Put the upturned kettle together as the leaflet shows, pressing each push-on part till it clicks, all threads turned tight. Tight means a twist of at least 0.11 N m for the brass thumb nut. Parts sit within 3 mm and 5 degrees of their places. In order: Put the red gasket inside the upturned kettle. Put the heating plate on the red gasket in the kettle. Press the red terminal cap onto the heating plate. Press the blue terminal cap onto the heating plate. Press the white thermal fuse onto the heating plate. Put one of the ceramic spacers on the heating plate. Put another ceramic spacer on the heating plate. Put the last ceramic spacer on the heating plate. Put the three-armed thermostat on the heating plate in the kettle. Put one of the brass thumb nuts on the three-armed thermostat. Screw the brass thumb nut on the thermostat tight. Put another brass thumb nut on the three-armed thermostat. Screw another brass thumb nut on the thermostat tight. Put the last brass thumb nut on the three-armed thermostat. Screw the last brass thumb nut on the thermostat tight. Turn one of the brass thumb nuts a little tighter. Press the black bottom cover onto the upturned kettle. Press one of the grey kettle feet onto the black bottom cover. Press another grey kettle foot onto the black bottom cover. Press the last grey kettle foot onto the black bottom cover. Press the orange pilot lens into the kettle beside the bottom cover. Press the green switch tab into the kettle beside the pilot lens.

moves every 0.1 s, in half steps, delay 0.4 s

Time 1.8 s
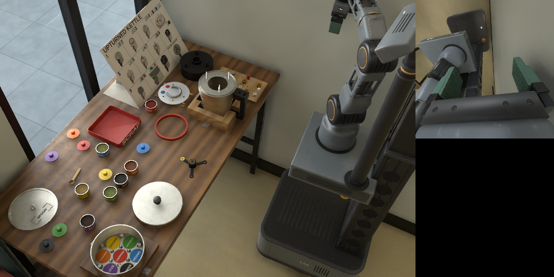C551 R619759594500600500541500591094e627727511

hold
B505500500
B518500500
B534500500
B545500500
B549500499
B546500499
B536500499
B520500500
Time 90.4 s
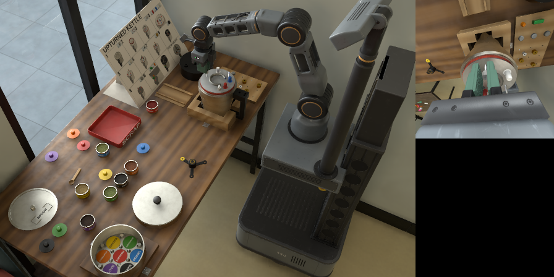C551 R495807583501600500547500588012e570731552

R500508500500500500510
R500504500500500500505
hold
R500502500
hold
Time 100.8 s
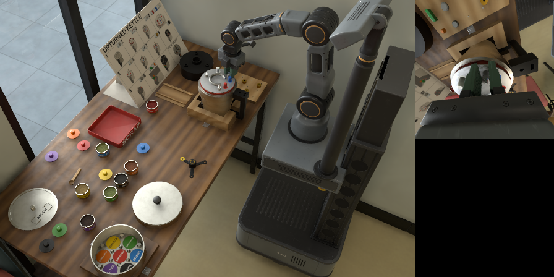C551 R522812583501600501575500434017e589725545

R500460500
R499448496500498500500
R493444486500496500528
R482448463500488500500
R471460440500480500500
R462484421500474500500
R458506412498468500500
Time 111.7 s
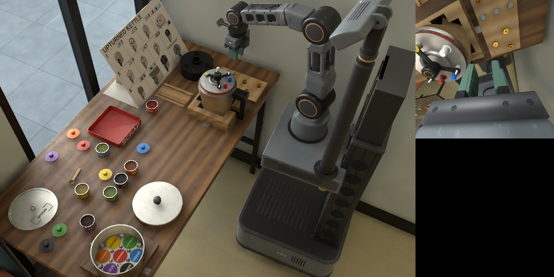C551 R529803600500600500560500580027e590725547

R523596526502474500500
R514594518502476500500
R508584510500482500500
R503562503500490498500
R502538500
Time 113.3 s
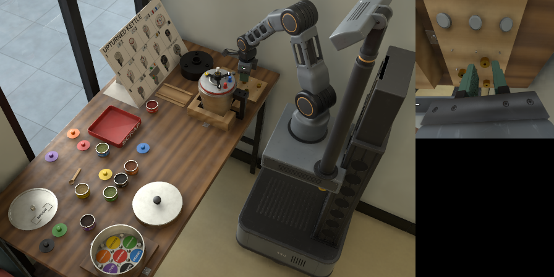C551 R540847613500600500524500597027e576734569

hold
R500500500502500500473
hold
hold
hold
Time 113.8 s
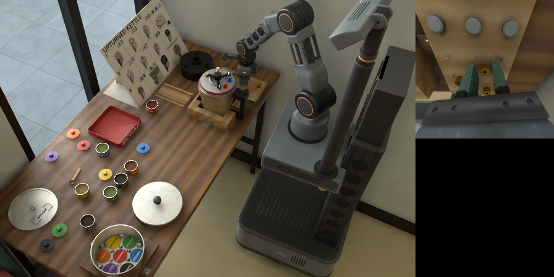C551 R540852613500600500524500597027e574736571

hold
hold
hold
hold
hold
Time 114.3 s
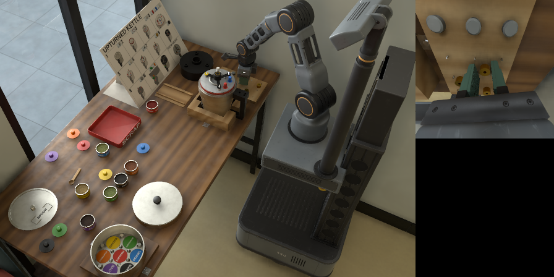C551 R540852613500600501524500597020e574736571

hold
R500482500
R500460500500498500500
R500438498500492500500
R497424497500484500500
R491412494498464500500
R484406488498444500500
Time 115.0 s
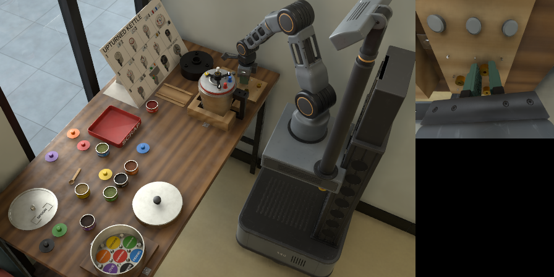C551 R540850613500600500524500597016e574735570

R476406482500434500500
R467412476500430500500
R460420470500428500500
R457428467500430500500
R451436463500430500500
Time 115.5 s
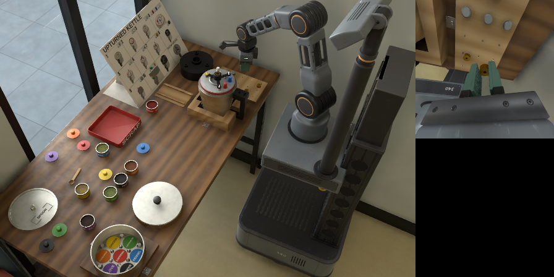C551 R538829612499600500497500600016e583729559

R446442460498428500500
R441448457498428500500
R438454452500428500500
R430460448500430500500
R427466445500432500500
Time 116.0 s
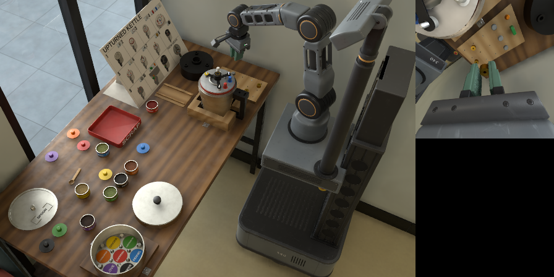C551 R527807603500600500435500576016e587726550

R432476449500442500500
R441486457500456500500
R454496468500476502500
R468508478500490502500
R484528488
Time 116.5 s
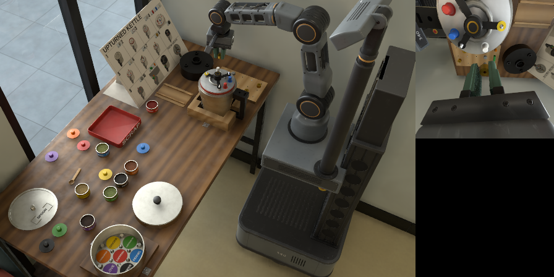C551 R509795589501600500402501518016e582727549

R495548497
R500548500
R502534500
R502518500
hold
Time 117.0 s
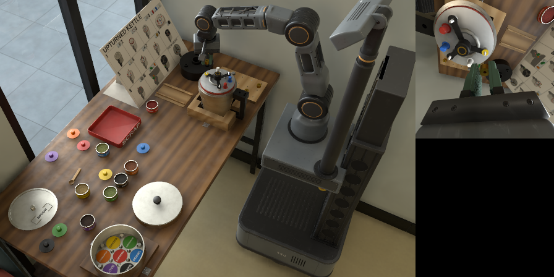C551 R498796581500600500400500496016e575729549

hold
hold
R498502501498500500500
R498504501
R500506500
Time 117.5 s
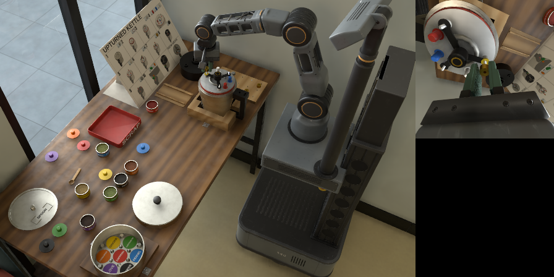C551 R498804581500600500400500496016e574730550

R502508500
R500510500
R500510500
R500506500
hold
R500500500
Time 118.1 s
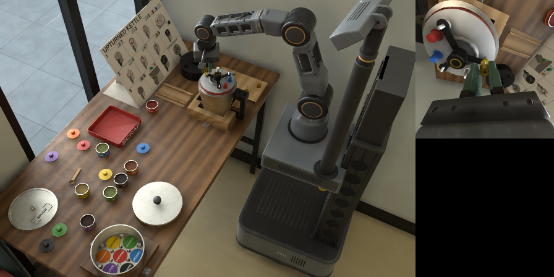C551 R498805581500600500400500496016e573730550

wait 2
R500504500
R500508500502508500500
R500508500502546500500
R500502500500586500500
R500502500500604500500
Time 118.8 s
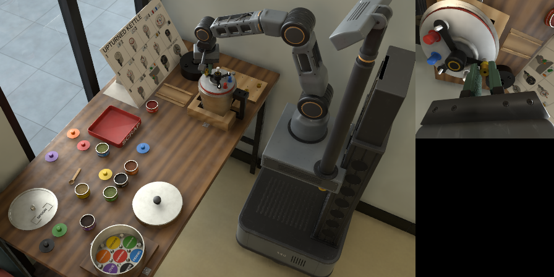C551 R498806581500600500400500496016e573730550

R500502500500606500500
R500502500500606500500
R500502500500608500500
R500502500500608500500
R500502500500608500500
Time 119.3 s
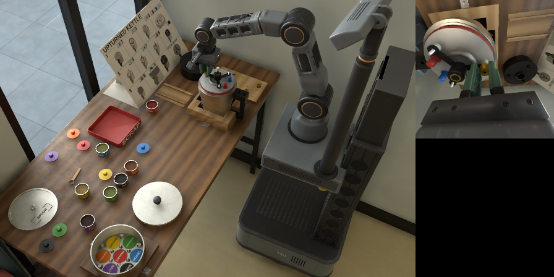C551 R498808581500600500413500549016e572730550

R500502500500608500500
R500502500500608500500
R500502500500608500500
R500502500500608500500
R500502500500608500500
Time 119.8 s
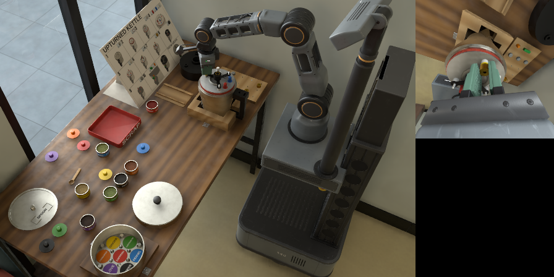C551 R498808581500600500496500600016e572730550

R500502500500608502500
R500502500500606502500
R500502500500608500500
R500502500500608500500
R500502500500608500500
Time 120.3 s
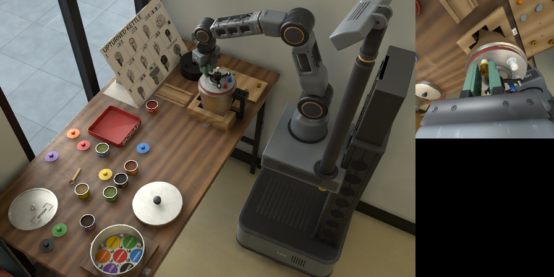C551 R498808581501600500583500555016e572730551

R500502500500608500500
R500502500500608500500
R500502500500608500500
R500502500500606500500
R500502500500606500500
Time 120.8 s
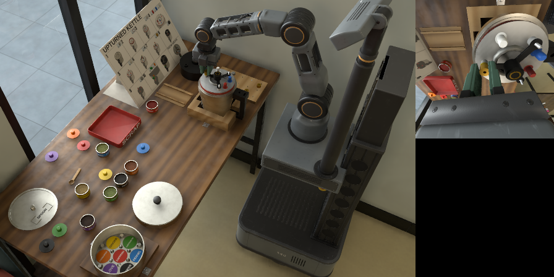C551 R498808581500600500591500458016e572730550

R500502500500600500510
R500502500500564500507
hold
hold
R500498500500492500500
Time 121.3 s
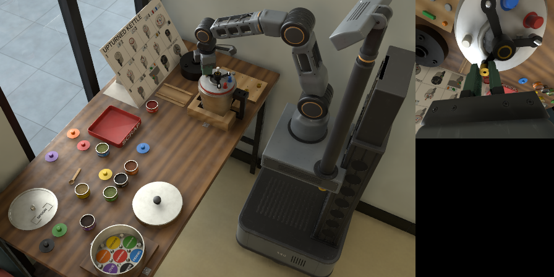C551 R498808581500600500512500401016e572730550

R500498500500454500500
R498500500500412500500
R500500500500394500500
R500500500500390500500
R500500500500390500500
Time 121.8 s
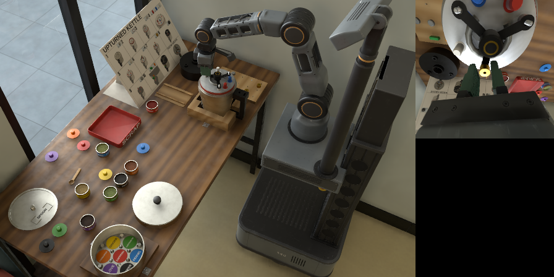C551 R498808581500600500485500401023e572730550

R500500500500390500500
R500500500500390500500
R500500500500390500500
R500500500500390500500
R500500500500390500500
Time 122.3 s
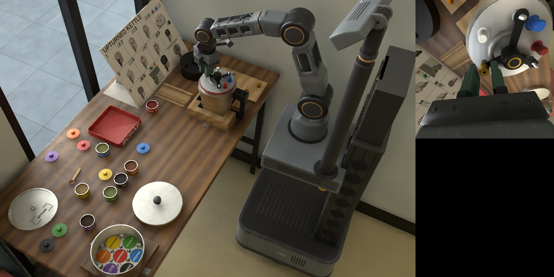C551 R498808581500600500572500430023e572730550

R500500500500392500500
R500500500500392500500
R500500500500390500500
R500500500500390500500
R500500502500390498500
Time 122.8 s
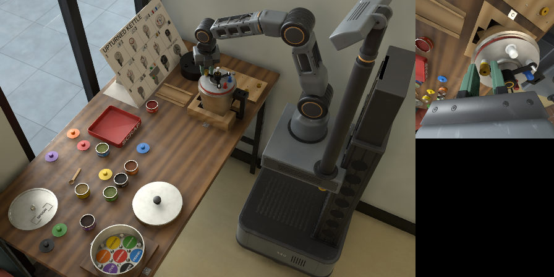C551 R498808581500600500596500527023e572730550

R500500502500392498500
R500500500500390500500
R500500500500390500500
R500500500500390500500
R500500500500392500500
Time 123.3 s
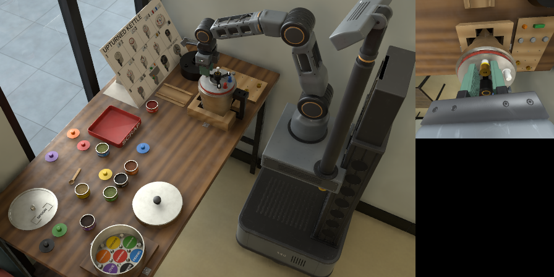C551 R498808581500600500525500597023e572730550

R502500500500392500500
R500500500500390500500
R500500500500390500500
R500500500500390500500
R500500500500390500500
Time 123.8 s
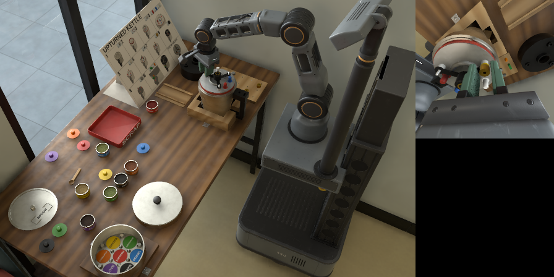C551 R498808581500600500429500571023e572730550

R500500500500392500500
R500500500500390500500
R500500500500398500500
R500500500500436500500
hold
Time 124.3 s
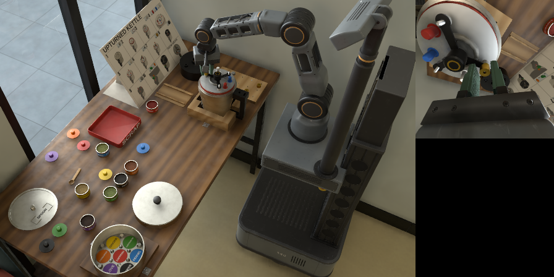C551 R498808581500600500403500475023e572730550

hold
R500500500500500500476
hold
hold
hold
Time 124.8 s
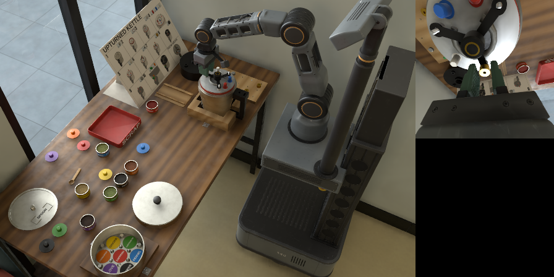C551 R498808581500600500443500418023e572730550

hold
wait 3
R500500500500546500500
R500500500500594500500
R500500500500608500500
R500500500500608500500
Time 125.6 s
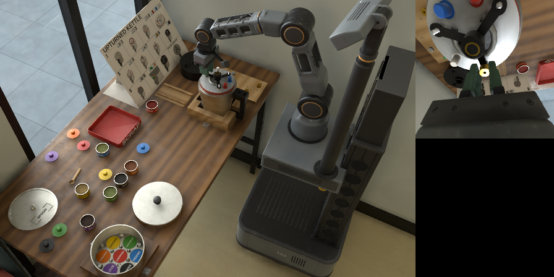C551 R498808581500600500443500418017e572730550

R500500500500610500500
R500500500500610500500
R500500500500610500500
R500500500500610500500
R500500500500610500500
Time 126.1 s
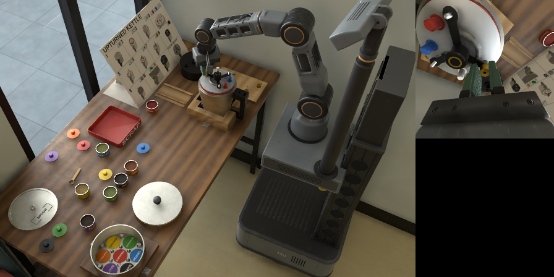C551 R498808581500600500402500480017e572730550

R500500500500610500500
R500500500500608500500
R500500500500608500500
R500500500500610500500
R500500500500610500500
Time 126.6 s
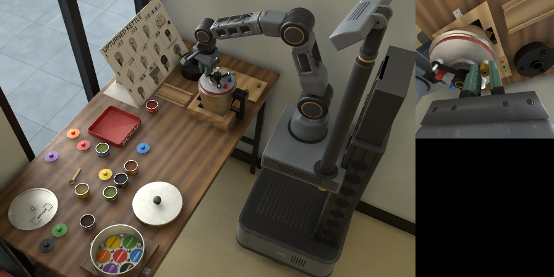C551 R498808581500600500434500575017e572730550

R500500500500610500500
R500500500500610500500
R500500500500610500500
R500500500500608500500
R500500500500608500500
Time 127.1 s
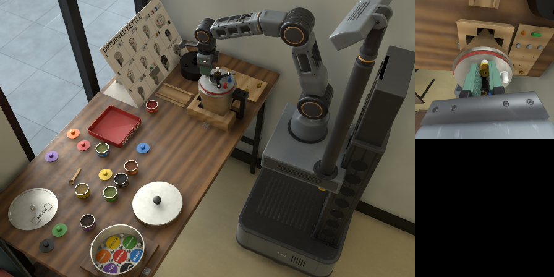C551 R498808581500600500531500595017e572730550

R500500500500610500500
R500500500500610500500
R500500500500610500500
R500500500500610500500
R500500500500610500500
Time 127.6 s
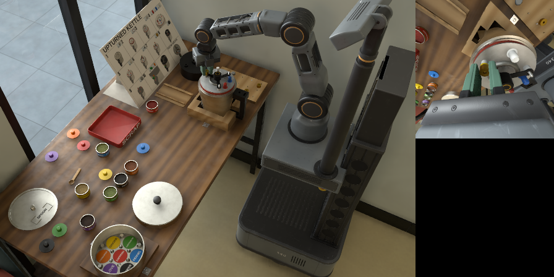C551 R498808581500600500598500521017e572730551

R500500500500610500500
R500500500500610500500
R500500500500610500500
R500500500500602500510
R500500500500564500506
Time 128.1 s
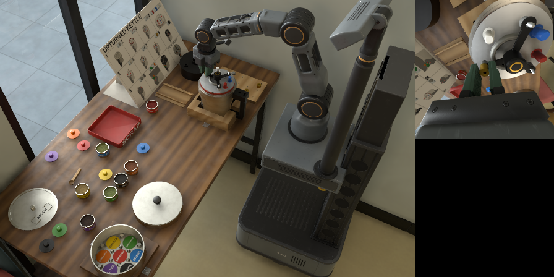C551 R498808581500600500568500426017e572730550

hold
hold
hold
hold
R500500500500492500500
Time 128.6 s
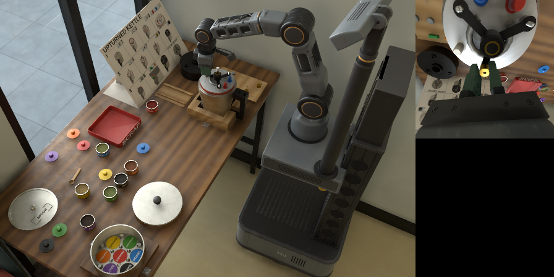C551 R498808581500600500484500401017e572730550

R500500500500454500500
R500500500500412500500
R500498500500394500500
R500498500500392500500
R500500500500392500500
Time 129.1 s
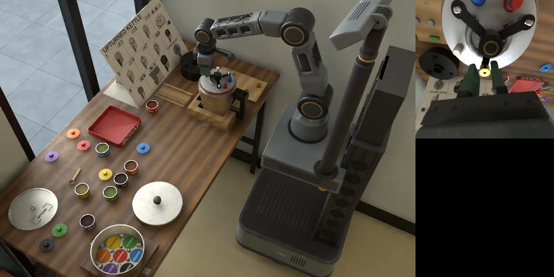C551 R498808581500600500486500401023e572730550

R500500500500390500500
R500500500500390500500
R500500500500390500500
R500500500500390500500
R500500500500390500500
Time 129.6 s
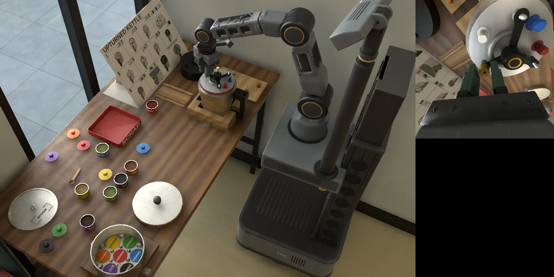C551 R498808581500600500571500430023e572730550

R502500500500392500500
R502500500500392500500
R500500500500390500500
R500500500500390498500
R500500500500390498500
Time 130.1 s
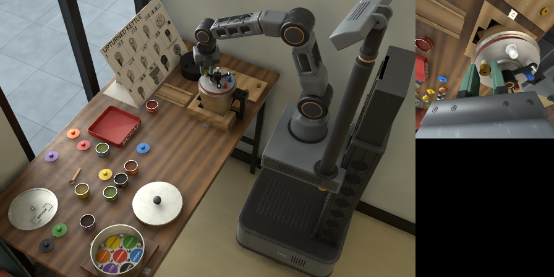C551 R498808581500600500596500527023e572730550

R500500500500390500500
R500500502500390500500
R500498502500390500500
R500500500500392500500
R500500500500392500500
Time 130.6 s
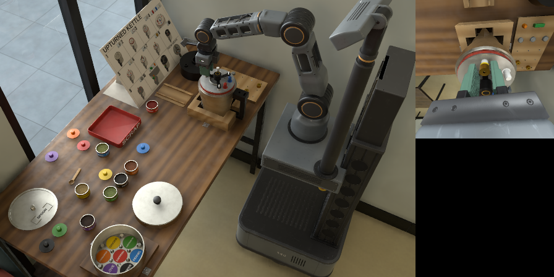C551 R498808581501600500525500597023e572730550

R500500500500390500500
R500500500500390500500
R500500500500390500500
R500498500500390500500
R500500500500392500500
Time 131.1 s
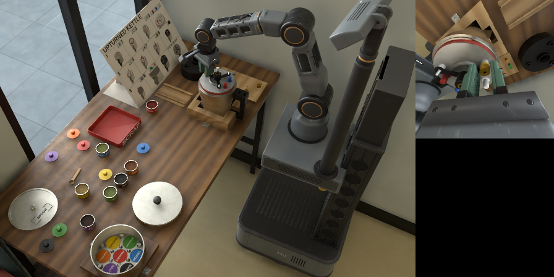C551 R498808581500600500429500571023e572730550

R500500500500392500500
R500500500500390500500
R500500500500398500500
R500500500500436500500
R500500500500478500500
